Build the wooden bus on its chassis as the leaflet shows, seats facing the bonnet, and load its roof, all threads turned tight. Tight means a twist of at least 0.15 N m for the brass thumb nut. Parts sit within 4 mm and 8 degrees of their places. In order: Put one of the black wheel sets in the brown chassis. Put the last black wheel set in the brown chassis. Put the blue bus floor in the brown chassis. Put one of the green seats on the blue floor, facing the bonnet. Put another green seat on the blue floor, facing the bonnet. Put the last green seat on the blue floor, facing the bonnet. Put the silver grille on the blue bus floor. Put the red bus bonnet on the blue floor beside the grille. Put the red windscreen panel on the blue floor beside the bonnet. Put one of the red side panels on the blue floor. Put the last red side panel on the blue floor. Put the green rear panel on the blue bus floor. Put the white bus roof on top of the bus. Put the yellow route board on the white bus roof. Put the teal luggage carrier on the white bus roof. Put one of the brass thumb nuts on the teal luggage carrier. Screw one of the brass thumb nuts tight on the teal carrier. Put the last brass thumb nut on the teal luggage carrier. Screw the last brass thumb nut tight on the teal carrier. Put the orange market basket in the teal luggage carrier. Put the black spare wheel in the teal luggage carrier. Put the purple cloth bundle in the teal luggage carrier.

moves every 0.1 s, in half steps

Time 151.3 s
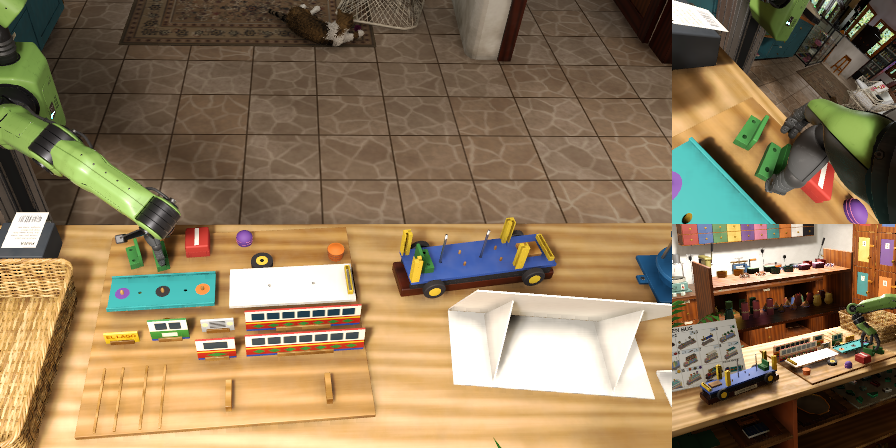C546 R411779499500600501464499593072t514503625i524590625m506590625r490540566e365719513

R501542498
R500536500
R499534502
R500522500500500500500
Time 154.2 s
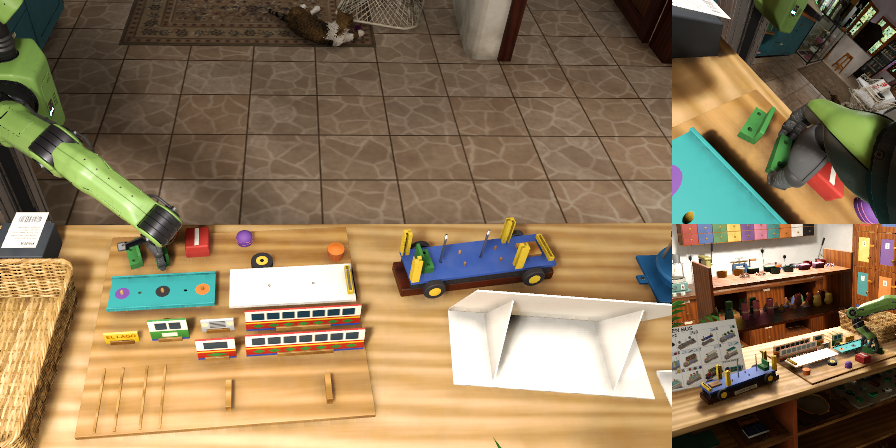C546 R411783498501600501464500593053t515511624i524579625m507580625r490542556e365719513

R500464500e500462500
R499458502e500460500
R499452502e500458500
R500452500e502458501
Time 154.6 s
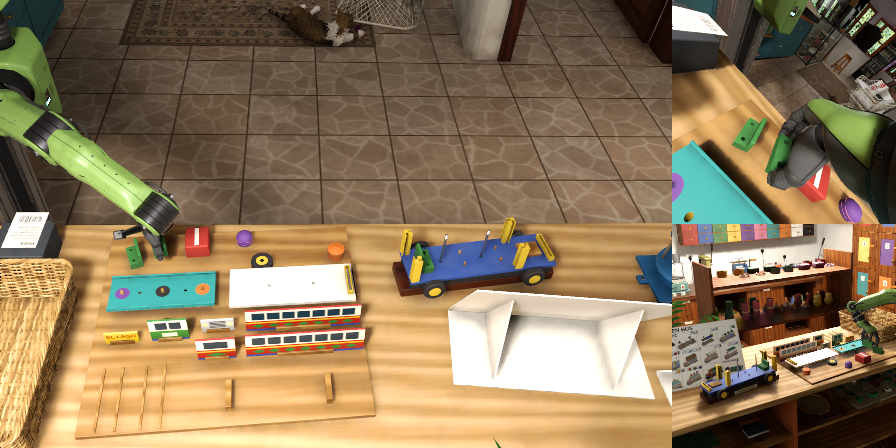C546 R411775498500600501464499593053t515511624i524579625m507580625r490542556e365711513

R500454500e502458501
R500456500e500458500
R499458502e500458500
R499460502e500458500
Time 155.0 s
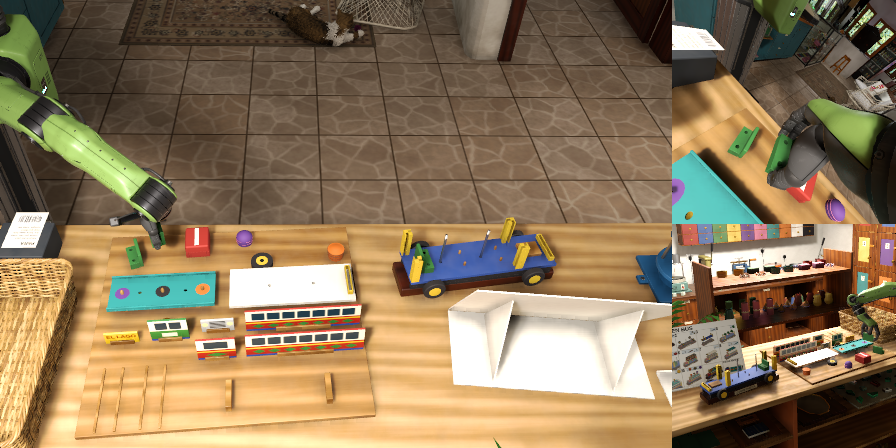C546 R411764498500600501464499593053t515511624i524579625m507580625r490542556e365702513

R500458500e500458500
R500456500e502458501
R500456500e502458501
R499458502e500458500
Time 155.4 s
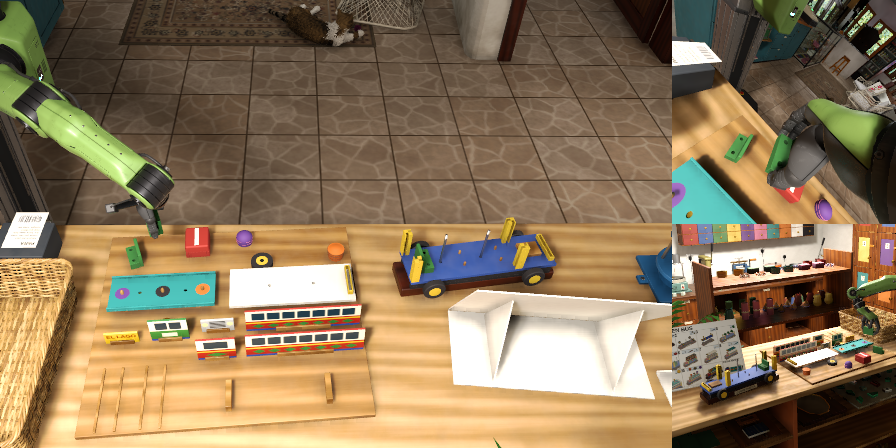C546 R411755498501600501464500593053t515511624i524579625m507580625r490542556e365693513

R499458502e500458500
R500458500e500458500
R500456500e502458501
R499456502e502458501
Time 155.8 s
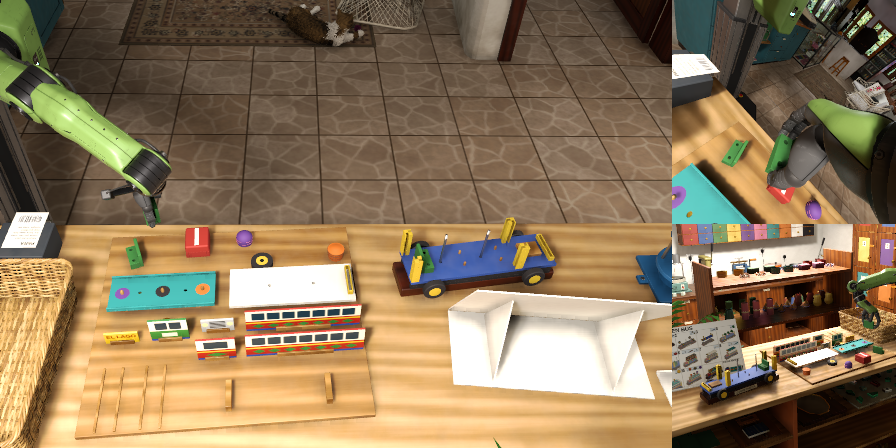C546 R411746498501600501464499593053t515511624i524579625m507580625r490542556e365684513

R499458502e500458500
R500460500e500458500
R500456500e502458501
R500456500e502458501
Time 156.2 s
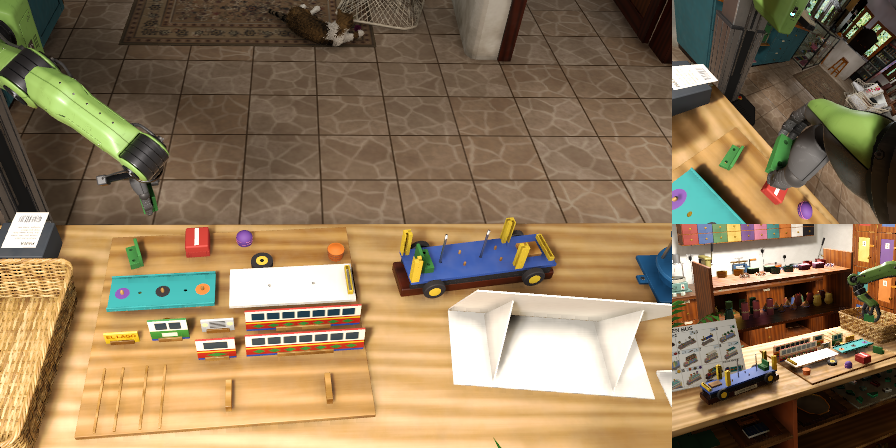C546 R411737498501600501464500593053t515511624i524579625m507580625r490542556e365675513

R499458502e500458500
R499456502e500456500
R500456500e500456500
R500454500e502456501
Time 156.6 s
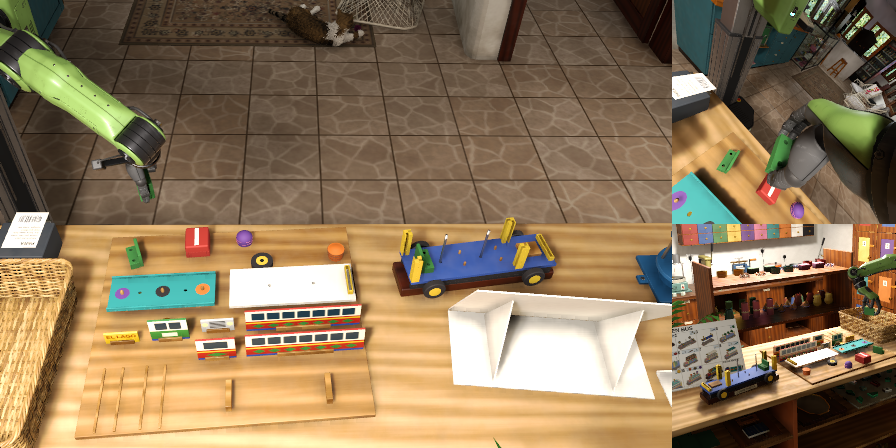C546 R411728498501600501464500593053t515511624i524579625m507580625r490542556e365665513

R499458502e502458501
R500456503e502458501
R500458500e502460501
R500456500e502458501
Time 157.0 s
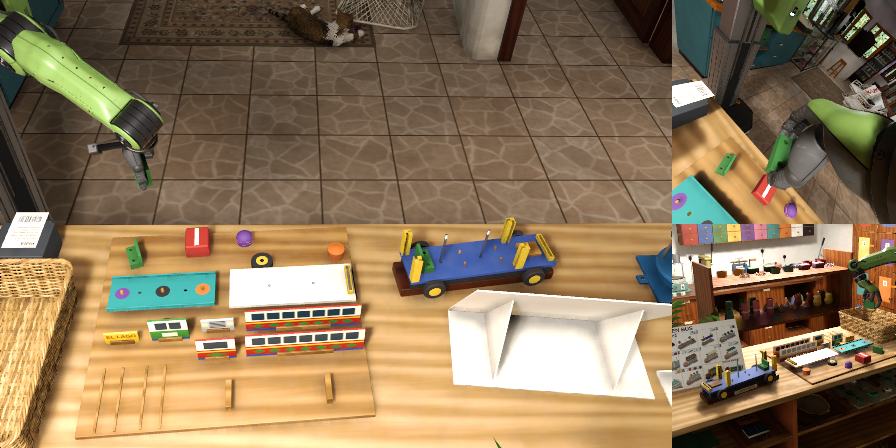C546 R411719498501600501464500593053t515511624i524579625m507580625r490542556e365656513

R499456502e500458500
R499460502e500460500
R499462502e500460500
R500458500e502458501
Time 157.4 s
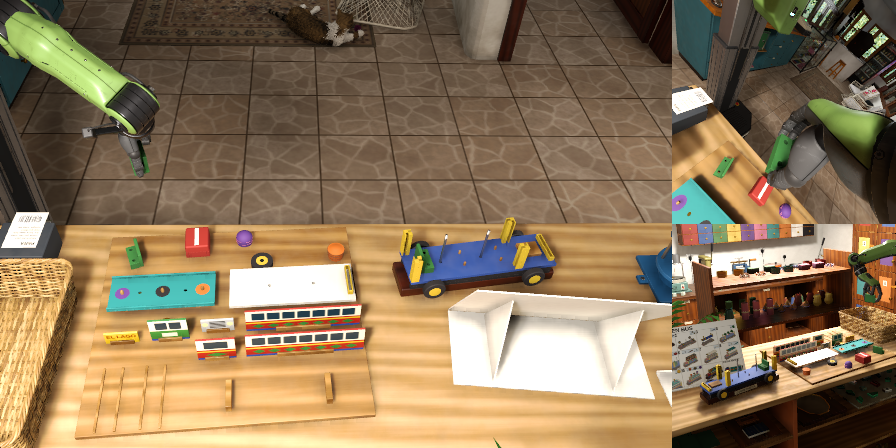C546 R411711498500600501464499593053t515511624i524579625m507580625r490542556e365648513

R500456500e502458501
R500458500e502458501
R499456502e500458500
R499458502e500458500
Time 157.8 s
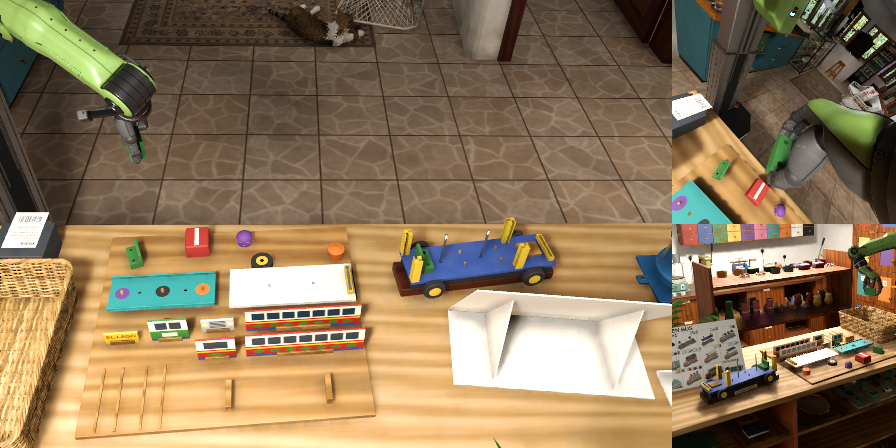C546 R411702498501600501464499593053t515511624i524579625m507580625r490542556e365638513

R499456502e500458500
R500458500e502458501
R500460500e502458501
R500466500e502460501
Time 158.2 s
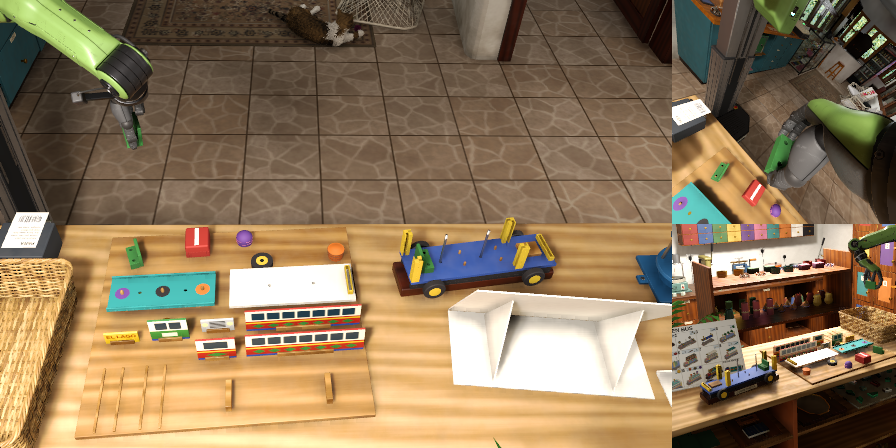C546 R411692498501600501464500593053t515511624i524579625m507579625r490542556e365630513

R499472502e500466500
R499480502e500476500
R502486501e502484501
hold
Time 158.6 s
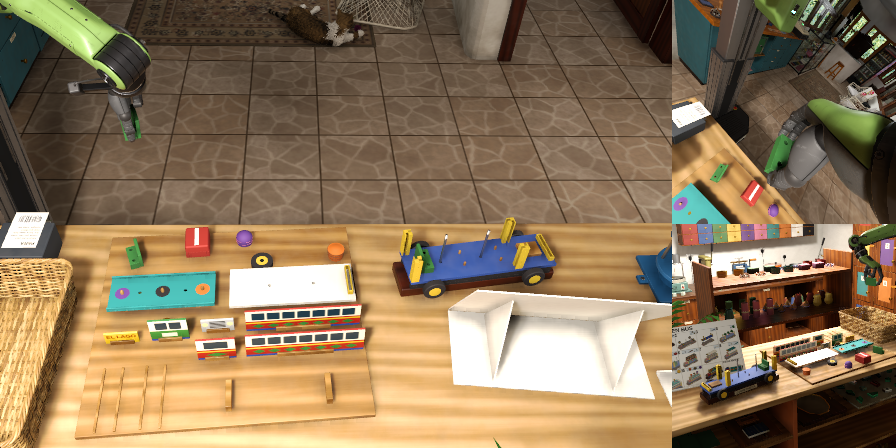C546 R411689498501600501464500593053t515511624i524579625m507579625r490542556e365624512

R500496500
hold
hold
R498512499497512500500
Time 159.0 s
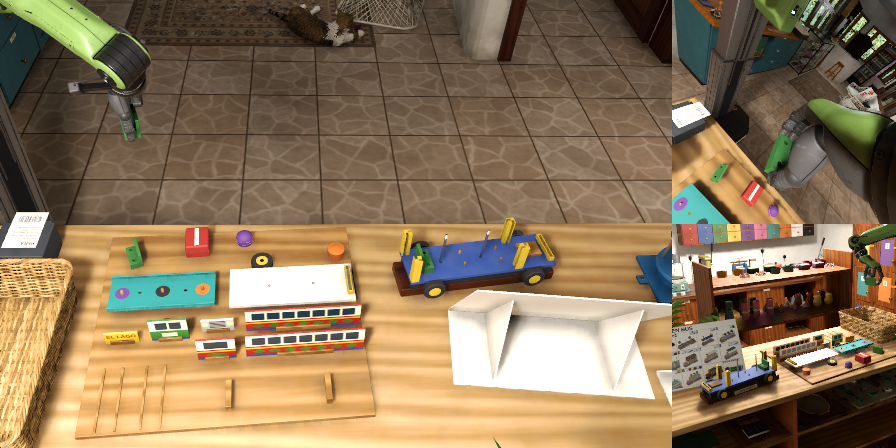C546 R411689498501600500465500594053t515511624i524579625m507579625r490542556e365624512

R498528496497526500500
R495546493496540499500
R495558490497552497500
R495564490498558499500
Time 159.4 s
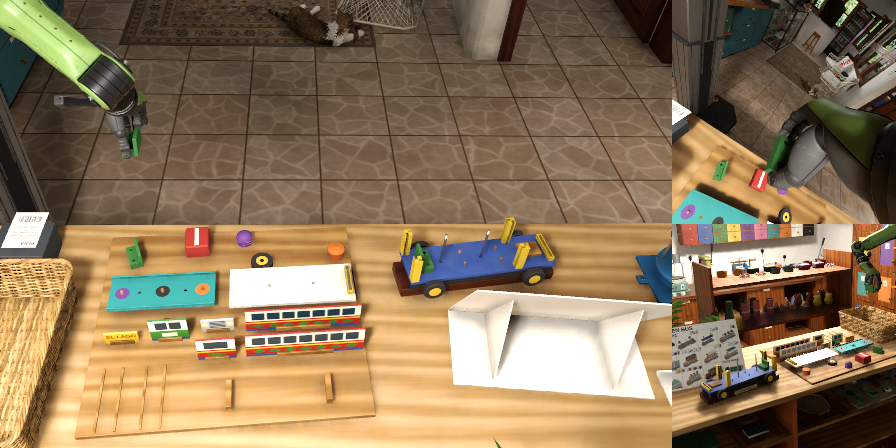C546 R410699497501600498496502600053t515511624i524579625m507579625r490542556e359624507

R497562492500558497500
R500562494500558497500
R501562496503558497500
R501562493503558497500
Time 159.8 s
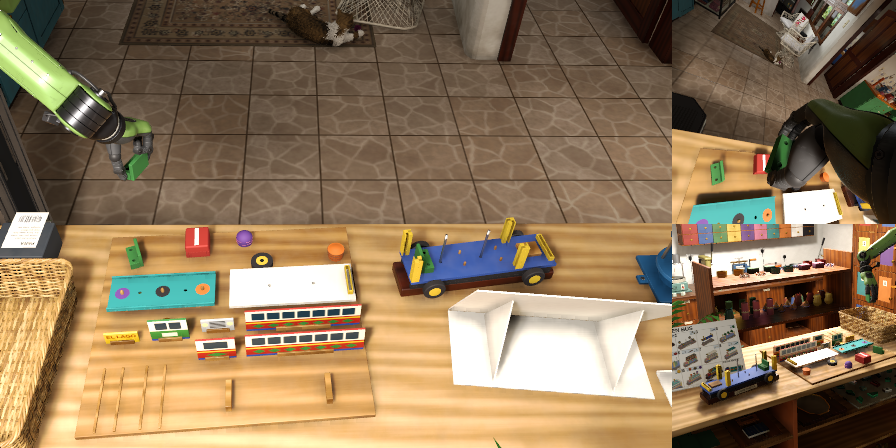C546 R410713495501600498538501592053t515511624i524579625m507579625r490542556e350627499

R501560493504558495500
R501560493504558493500
R501558493504558493500
R499556492504558493500
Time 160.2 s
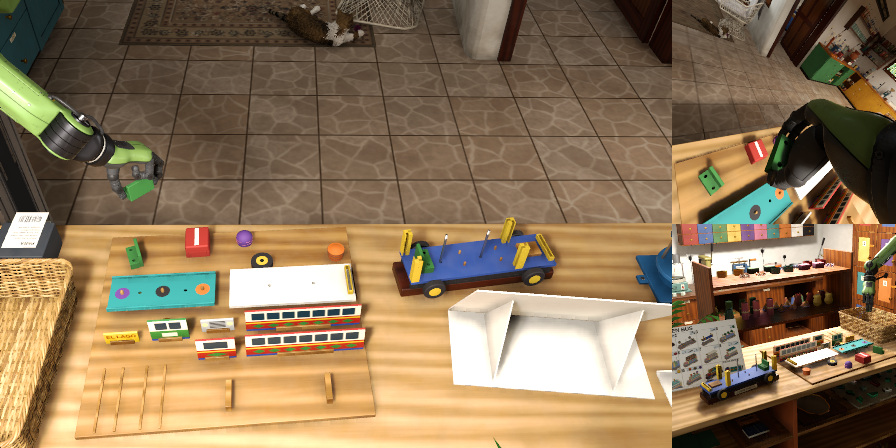C546 R410726494504600501573497568053t515511624i524579625m507579625r490542556e340633493

R498554493504556490500
R495550493503556487500
R494544492503556484500
R491540492502556483500
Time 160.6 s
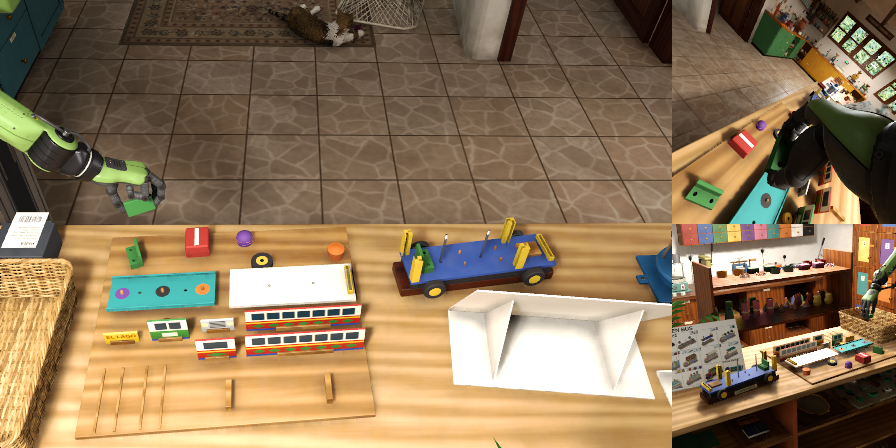C546 R410736492514599500594487533053t515511624i524579625m507579625r490542556e329641488

R491534492503556481500t502515499r500501500
R491528492502556480500
R491522492500554479500
R491518492499554480500
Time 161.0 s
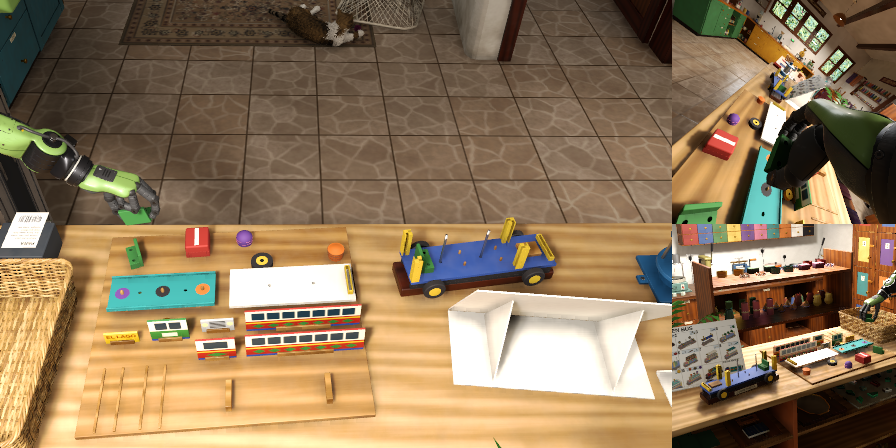C546 R408741490527596493596473493053t516511624i524579625m507579625r490543556e315656485

R494516492500556482500
R498512493500556484500
R504508493501556490500
R508506494502558494500
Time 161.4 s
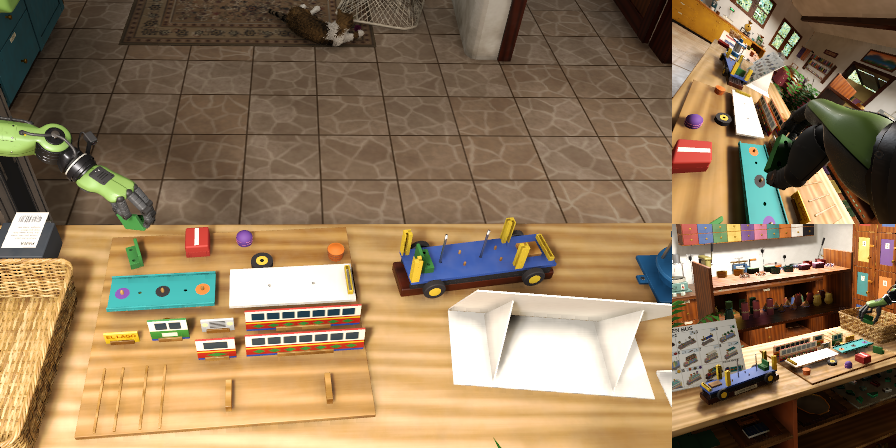C546 R408744488531594482582465455053t516511624i524579625m507579625r490543556e305680491

R514504496506558500500
R518500497509558505500
R520494496511556509500
R518488495514554512500
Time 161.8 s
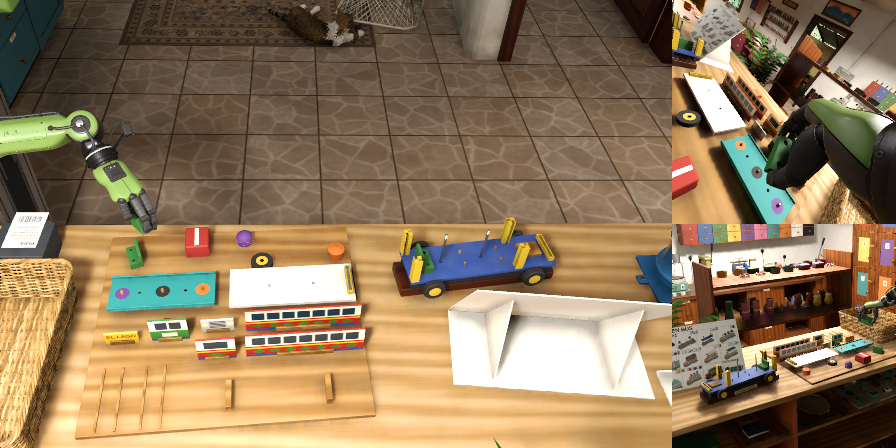C546 R411744488518596479558472423053t516511624i524579625m507579625r490543556e312702504

R518484495517554515500
R515478495521554516500
R514474496522550514500
R511476499519540512500t500516498
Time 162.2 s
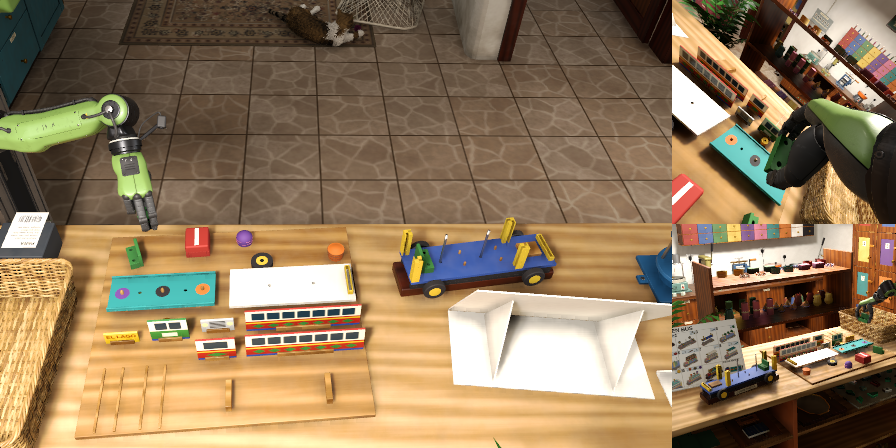C546 R414741488504599489531488405053t516511624i524579625m507579625r490543556e331708514

R507482501513528509500
R500488500507516504500
R497494497502506501500
hold
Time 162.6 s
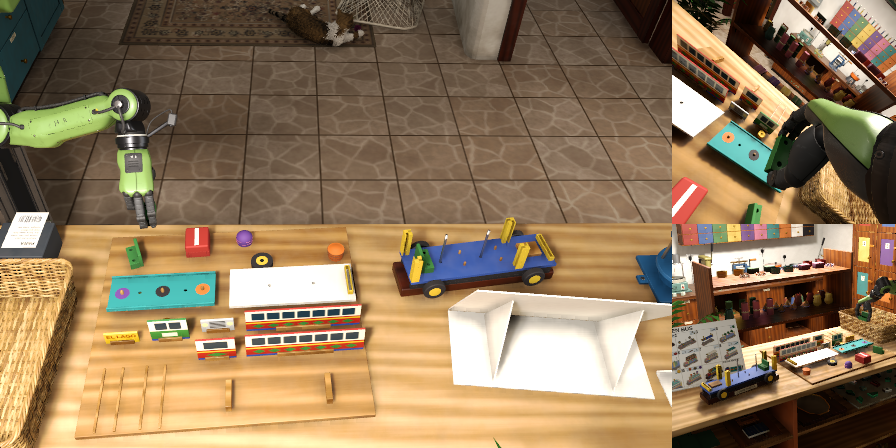C546 R415738488498600496517496402053t515511624i524579625m507579625r490543556e338707517

hold
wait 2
R500500500
hold
hold
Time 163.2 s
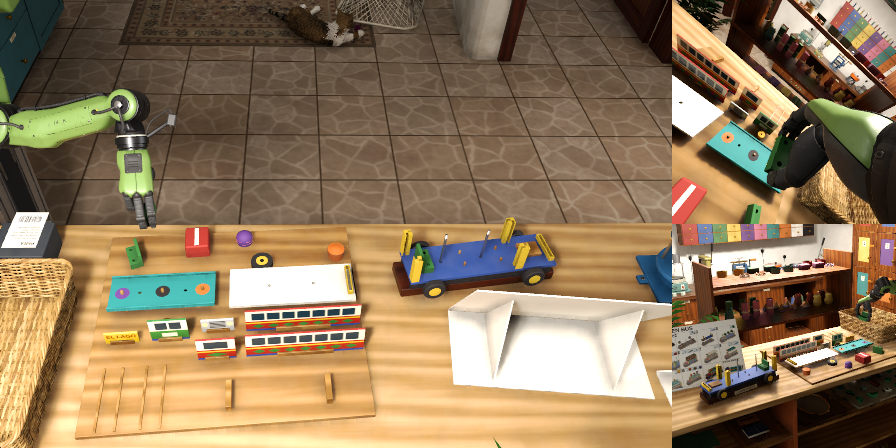C546 R415738488498600495518496402053t515511624i524579625m507579625r490543556e338707517

B501500499
B505500499
B512500500
B518500501
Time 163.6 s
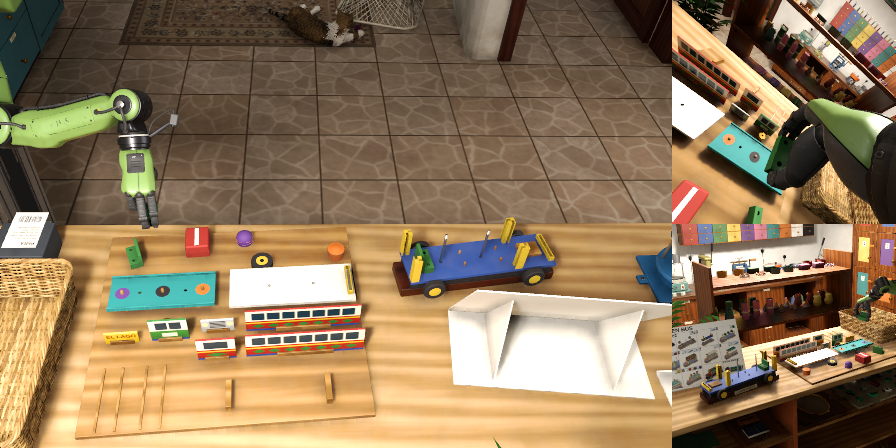C546 R416738488499600495518496402053t515511624i524579625m507579625r490543556e340707517

R507502501 B524500501
B530500501
B536500500
B542500500
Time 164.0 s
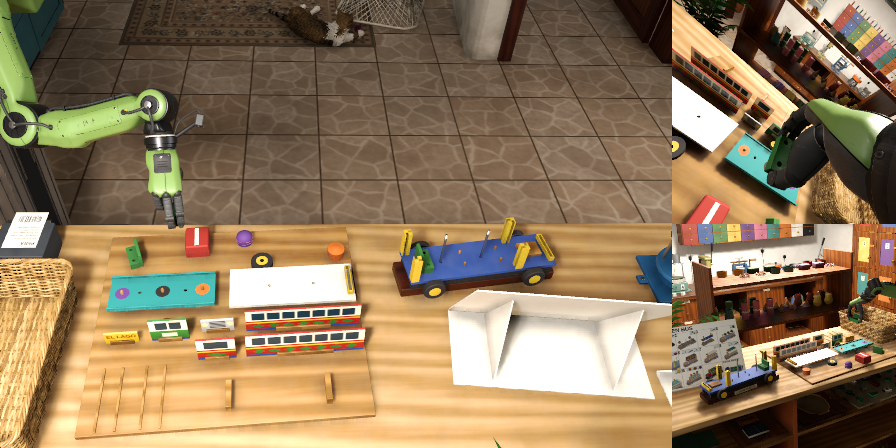C546 R431738489499600495518496402053t515511624i524579625m507579625r490543556e352707518

B547500501
B551500501
B556500501
B560500501
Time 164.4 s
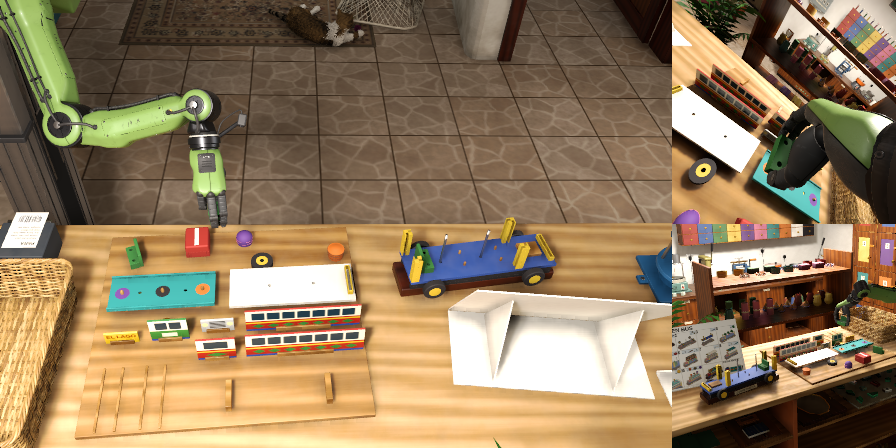C546 R454738490499600495518496402053t515511624i524579625m507579625r490543556e374707519

B564500501
B567500501
B569500501
B572500501
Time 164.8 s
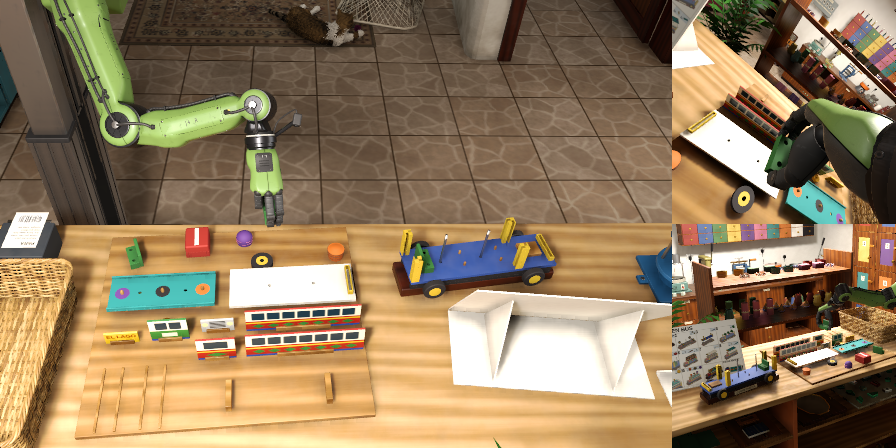C546 R483738493499600495518496402053t515511624i524579625m507579625r490543556e402707521

B574500501
B575500501
B575500501
B576500501
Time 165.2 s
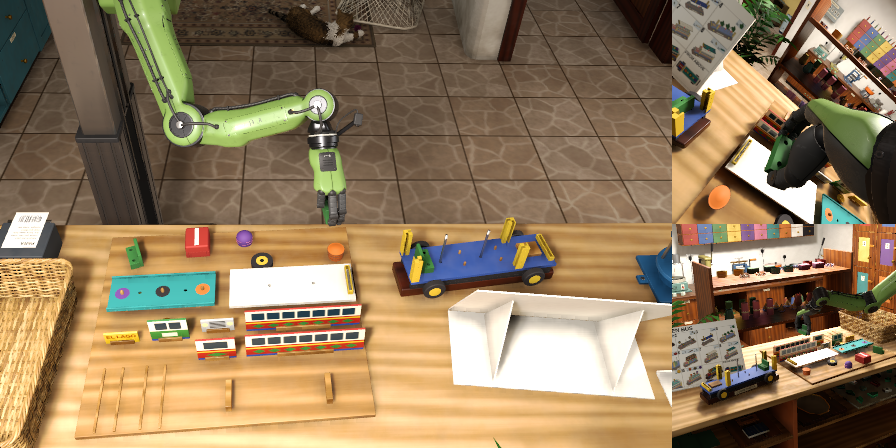C546 R515738495499600495518496402053t515511624i524579625m507579625r490543556e434707523

B576500501
B574500500
B572500500
B571500501
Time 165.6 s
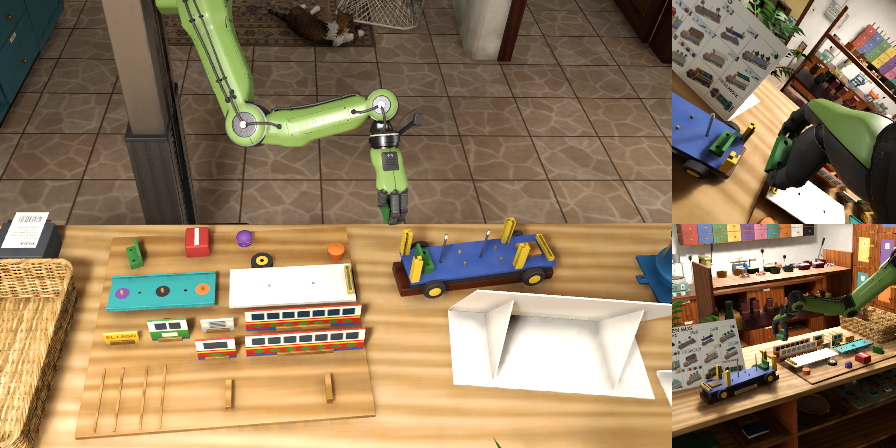C546 R547738497498600495519496402053t515511624i524579625m507579625r490543556e466707525

B569500501
B566500501
B562500501
B559500501
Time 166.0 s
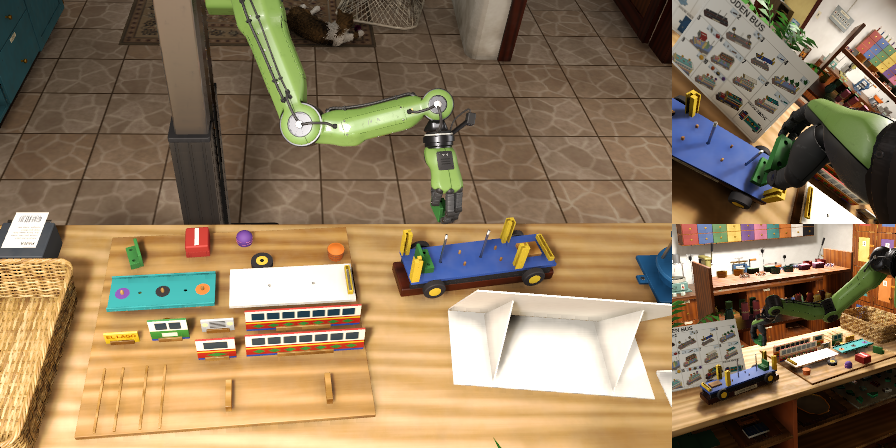C546 R575738499498600495519496402053t515511624i524579625m507579625r490543556e494707527

B555500501
B550500500
B544500500
B539500500
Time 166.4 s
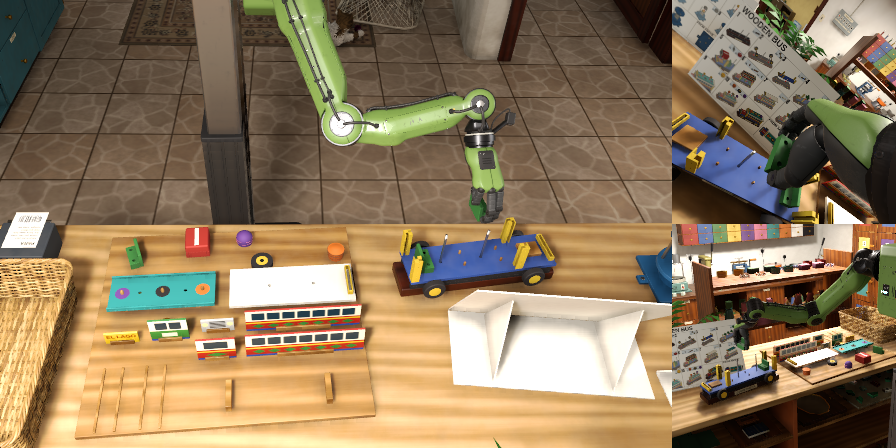C546 R595738501498600495519496402053t515511624i524579625m507579625r490543556e516707529

B534500501
B528500501
B522500500
B516500500
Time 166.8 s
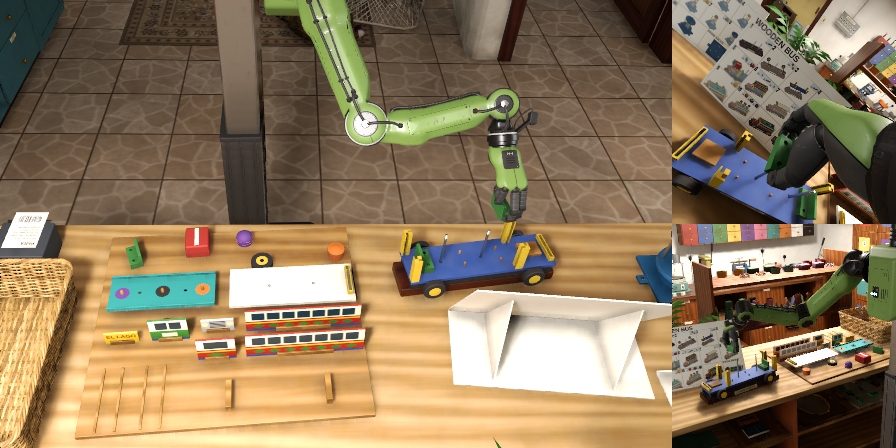C546 R606738502498600495519496402053t515511624i524579625m507579625r490543556e528707530

B510500500
hold
hold
R497502500
